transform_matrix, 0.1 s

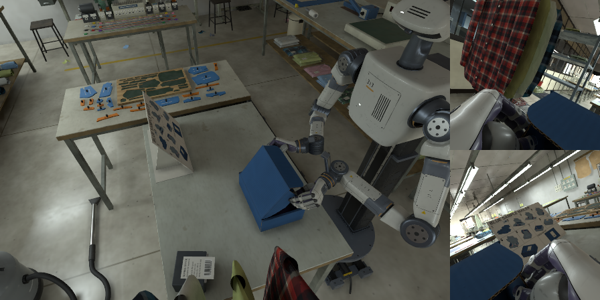R 483 -117 945, 88 25 -40, 38 -87 31, 0, tips 18 40 124, 21 58 127, 4 51 125, -12 48 120, -28 50 110. L 482 121 944, 89 -24 -40, -38 -87 -31, 0, tips 17 -40 124, 21 -58 127, 4 -51 125, -12 -48 121, -28 -49 109. Base. Camera 874 604 1799, -19 -68 -71, -95 30 -4
right matrix: 0.271 0.379 0.885 0.483 0.422 -0.873 0.245 -0.117 0.865 0.307 -0.396 0.945; gripper: 0.000; thumb: 0.018 0.040 0.124; index: 0.021 0.058 0.127; middle: 0.004 0.051 0.125; ring: -0.012 0.048 0.120; little: -0.028 0.050 0.110
left matrix: 0.275 -0.375 0.885 0.482 -0.421 -0.875 -0.240 0.121 0.865 -0.306 -0.398 0.944; gripper: 0.000; thumb: 0.017 -0.040 0.124; index: 0.021 -0.058 0.127; middle: 0.004 -0.051 0.125; ring: -0.012 -0.048 0.121; little: -0.028 -0.049 0.109
base: 0.000 0.000 0.000

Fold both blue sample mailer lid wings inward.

right matrix: 0.172 0.359 0.917 0.473 0.468 -0.849 0.245 -0.122 0.867 0.387 -0.314 0.916; thumb: 0.016 0.046 0.122; index: 0.021 0.051 0.125; ring: -0.012 0.047 0.120
left matrix: 0.178 -0.352 0.919 0.471 -0.466 -0.853 -0.236 0.127 0.867 -0.386 -0.315 0.915; thumb: 0.015 -0.053 0.119; index: 0.020 -0.043 0.122; middle: 0.004 -0.050 0.124; little: -0.028 -0.050 0.109
